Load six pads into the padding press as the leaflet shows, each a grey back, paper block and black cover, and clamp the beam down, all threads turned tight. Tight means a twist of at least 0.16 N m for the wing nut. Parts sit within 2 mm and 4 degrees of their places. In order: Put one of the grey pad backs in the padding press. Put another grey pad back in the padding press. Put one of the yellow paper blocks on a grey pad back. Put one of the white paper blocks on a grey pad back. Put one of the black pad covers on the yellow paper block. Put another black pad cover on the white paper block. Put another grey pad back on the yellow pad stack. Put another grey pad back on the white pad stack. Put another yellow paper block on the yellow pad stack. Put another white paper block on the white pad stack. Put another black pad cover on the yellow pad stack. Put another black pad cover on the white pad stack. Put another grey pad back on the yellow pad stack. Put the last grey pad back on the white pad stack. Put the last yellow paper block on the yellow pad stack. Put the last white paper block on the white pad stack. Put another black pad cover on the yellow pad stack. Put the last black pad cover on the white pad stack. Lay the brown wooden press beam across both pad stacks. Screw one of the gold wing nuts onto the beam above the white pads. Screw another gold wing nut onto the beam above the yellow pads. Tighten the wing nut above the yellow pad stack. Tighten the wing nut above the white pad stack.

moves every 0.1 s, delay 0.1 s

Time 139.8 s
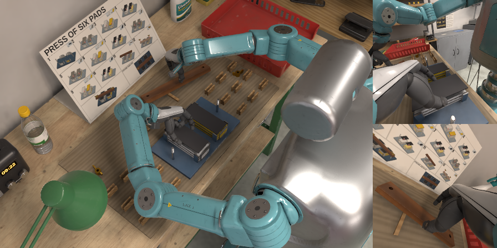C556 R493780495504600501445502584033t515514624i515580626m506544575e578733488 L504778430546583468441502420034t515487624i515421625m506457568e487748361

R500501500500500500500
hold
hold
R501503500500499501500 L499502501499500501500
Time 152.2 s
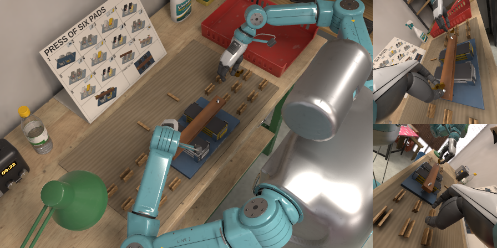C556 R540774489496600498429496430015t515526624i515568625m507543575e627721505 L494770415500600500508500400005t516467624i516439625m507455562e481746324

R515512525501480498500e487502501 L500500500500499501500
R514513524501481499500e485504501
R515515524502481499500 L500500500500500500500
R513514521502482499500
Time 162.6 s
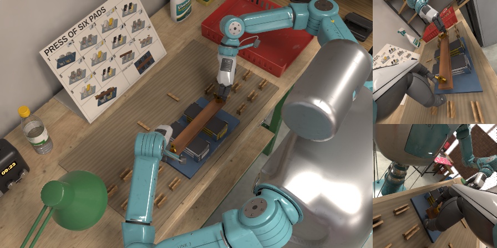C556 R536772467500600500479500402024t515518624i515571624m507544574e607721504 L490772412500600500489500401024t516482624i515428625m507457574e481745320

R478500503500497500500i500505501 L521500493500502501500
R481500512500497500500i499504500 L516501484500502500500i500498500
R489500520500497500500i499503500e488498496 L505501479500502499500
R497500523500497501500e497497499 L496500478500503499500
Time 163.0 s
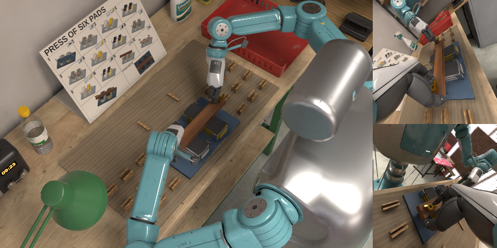C556 R527772467501600500483500401027t515518624i516577626m507544574e597722501 L497772410499600500486500401028t516482624i514421626m507457574e482746319

R508500520500498501500i499498500e506499502 L486500483i501504499
R516501515500498500500i499496500e513499504 L480501490500502500500i501505499
R520501506501497500500i500495500 L477500500500502500500i501506499
R521501496501497500500i501494499 L478500509500502500500i500505500
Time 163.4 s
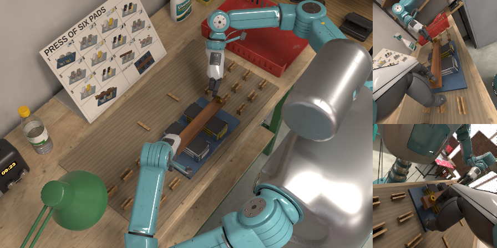C556 R529772475500600499487499401029t515518624i514580626m507544574e599721502 L494772403500600500483500402028t516482624i515421625m507457574e483743311

R517501487500496499500i502494499 L485500518500502501500
R511501481500496499500 L494500523
R500501478500496499500 L504501522500501501500
R490501479500497500500i500502501 L513501518500502500500i499496500
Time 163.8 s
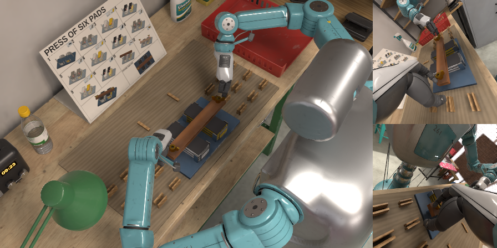C556 R536772471500600500492500400025t515518624i515572624m507544574e604721503 L488772408500600500480500402024t516482624i516429625m507457574e482744317

R481501486499497500500i500504501 L520501509500502500500i499495501
R478500495499497500500i500505501 L523500499500502500500i499495501
R478500505500497500500 L518500489500502500500
R482499513501497500500i499504500 L511500481500502500500i501498500
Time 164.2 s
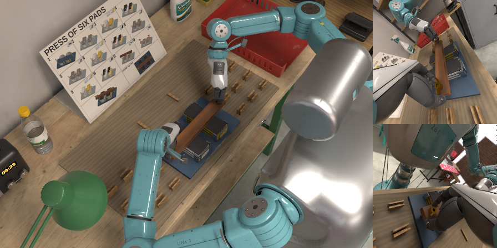C556 R530773465501600499496499400025t515518624i516574625m507544574e596722501 L494772413500600500477500403027t516482624i514424626m507457574e481746322

R490499520500497501500e489496497 L501500478500502500500i501500500
R499500522500498501500i499499500 L492501480500503499500i501502500
R510501520501498500500i499497500 L483500487i501504499
R517500514501497500500i500495500 L477500494499502500500i501506499
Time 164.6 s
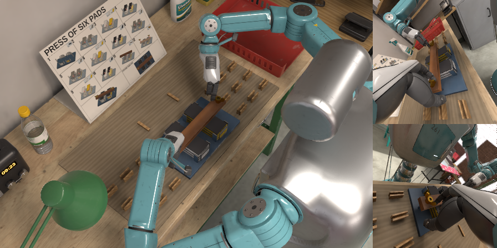C556 R525772472500600499501499400029t515518624i515580626m507544574e591722499 L496772405500600501474501404029t516482624i515419626m507457574e482745314

R521501504500497500500i500494500 L477500505499502500500i501506499
R520501494500497500500i501494500 L481500514500502500500i500505500
R516501485500496499500 L489500521500502501500i499503500
R509501480500496499500i502497500 L499501523500502501500
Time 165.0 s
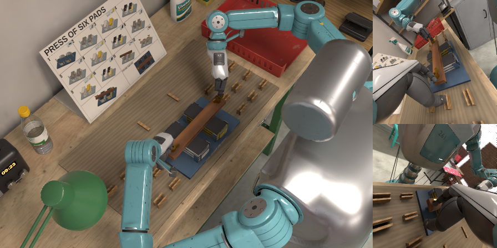C556 R532772474500600500504500400027t515518624i514576626m507544574e598722501 L488772405501600500470500404026t516482624i517426625m507457574e482744315

R497501478500497500500i501501500 L510501520i498497500
R488501480500497500500e484499495 L517501515500501500500i499495501
R484500487500497500500i500504500e481498494 L519500506500502500500i499494501
R484500495500498500500t500503500i500498500e482498494 L517500498t500497500i500501500
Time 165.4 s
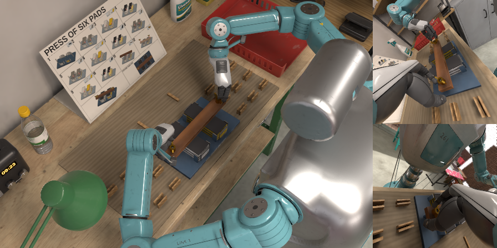C556 R533773466500600500509500400024t515518624i516571625m507544574e596722501 L490773413500600500468500405025t516482624i515427625m507457574e481745323

R490500498t500505500i499496500 L510501497500501500500t500495500i501506500
R497500498t500505500 L503501500i501506500
R501500499t500505500i499502500 L500501502t500496500i501500500
R502501499t500504500 L499501503t499496500
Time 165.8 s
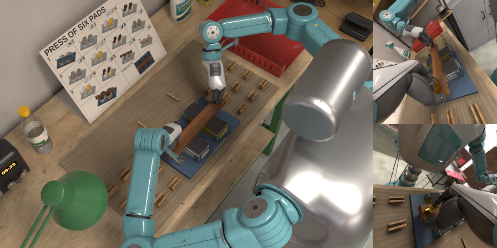C556 R529773464500600500511500401019t515522624i516569625m507544574e591722499 L494773413500600500467500406020t516478624i515428626m507457574e481746323

R501501498t500504500 L499501503t499496500i500498500
R502501498t500504500 L499500503t500496500
R502500498t500504500 L499500503t500496500
R502500498t500504500 Lt500496500
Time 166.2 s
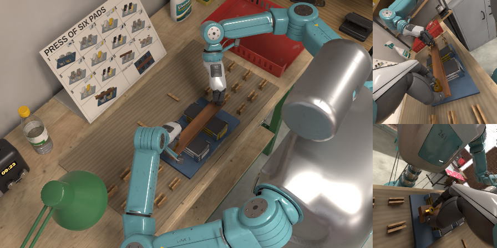C556 R529773464500600500511500401016t516527624i515572625m507544574e592722499 L494773414500600500467500406017t515473624i515427626m507457574e481746325

Rt499504500 L500500501t500496500
Rt499504500 L500500501t500497500
Rt500503500 Lt500497500
Rt500500499i500499500 Lt500496500
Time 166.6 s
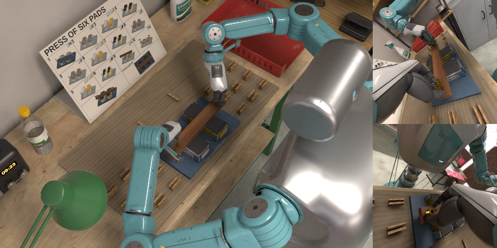C556 R530773463500600500511500401011t515531624i515572625m507544574e592722499 L494773415500600500467500406012t515469624i515427626m507457574e481746325

Rt501506498i501493499m500500499 Lt500498499i500505499
Rt501515495i502483496m500500497 Lt501489496i502513497m500500498
Rt502524491i503476492 Lt502480492i503521494m500500497
Rt503524490i503481493m500500497 Lt503476490i503522493m500500497
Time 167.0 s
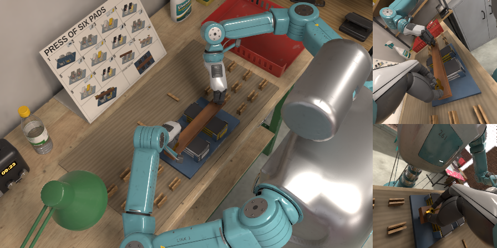C556 R530773463500600500511500401004t515534623i516564624m507544572e592722499 L494773415500600500467500406005t516466624i516436624m507457573e481746325

R500500499500502500500t503525490i503481493m500500497 L501500501500503500500i502517494m500500497
R501500498499509500500m500500497 L501500501501509500500t503476491i502518494m500500497
R501500498499518500500m500500497 L501500501501518500500m500500497
R501500498500528500500m500500497 L501500501500528500500t502476490m500500497
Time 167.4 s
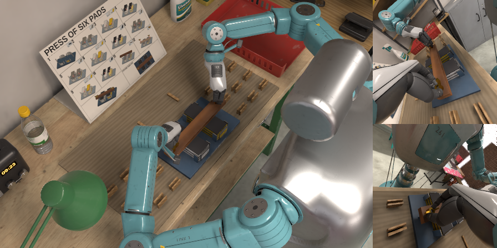C556 R530773463500600500502500400003t515535624i517562624m507544569e594722500 L493773415500600500458500409003t516465624i516438624m507456569e481746326

R501500498500534500500e530496508 L502500501500535500500m500500497
R500500499499535500500m500500497 L502500501500536500500
R499500499499531501500 L502500501500532500500m500500497
R499500499500524501500 L502500501499525500500
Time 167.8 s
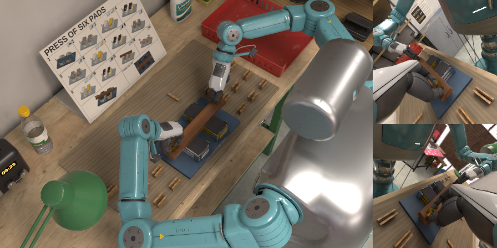C556 R530773463501600500457500410003t513535623i517562624m507544565e605721503 L493773415499600500422500438003t517465624i516438624m507456566e480745334

R499500499500519501500t507525490m500501498 L502500500499519499500t500474489i504520492m500499498
R499500499500517500500 L502500500500517499500
R499500499499516500500e508495501 L503500499500517500500
R498500500500516501500t510525490i501483494 L503500499500517500500t497475489i503521492m500499499
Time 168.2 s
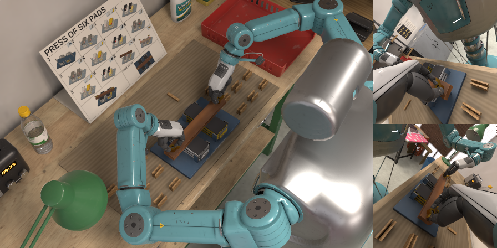C556 R530773463501600500434501425003t511535623i518561624m507545563e611720505 L493773416500600501408500461003t519464624i517437624m507456563e480744342

R498500500500515501500 L503500498499516500500
R498500500500511501500 L503500498499512500500
R498500500500507500500 L502500498499508499500
R498500500500506500500t512525489 L502500498500507499500
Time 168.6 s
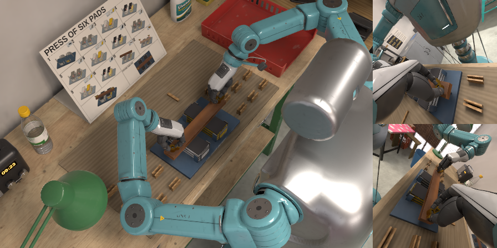C556 R530773463500600499422500438003t510535623i517561624m507545563e614718505 L493773416499600500402500478003t520464624i517438624m507455562e480742347

R498500500501506501500 L502500498500507500500t495474490
R498500500501506501500 L503500498500507500500
R498500500500506500500t514526489i501485494 L502501498499507500500
R498500501500506500500 L502501498499507499500t494473488i503522491e499495504
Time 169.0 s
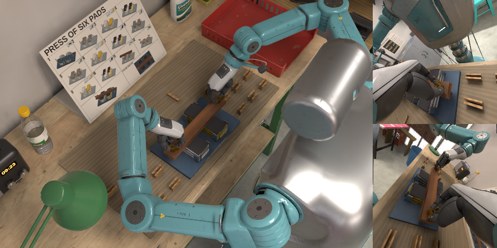C556 R530773463500600500417500444003t510535623i518561624m507545563e615718505 L493773416500600501401500485003t520464624i517438624m507455562e480742348

R498500501501506501500 L502501497499507499500
R498500500501507501500 L502501497500507500500
R498500500500507500500 L503501498500507500500e499495503
R498500501500506500500t516527489 L503501498499507499500t492474489i504523491
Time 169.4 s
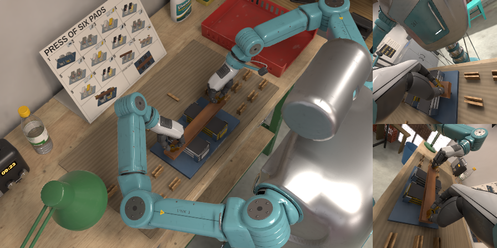C556 R530773463500600499413500450003t510535623i518561624m507545563e616718505 L493773416499600501400499493003t521464624i515437624m507455562e480740350

R500500499501498500500 L500500499500498500500e501503499
Lt490474488
L500500499
Li504525490
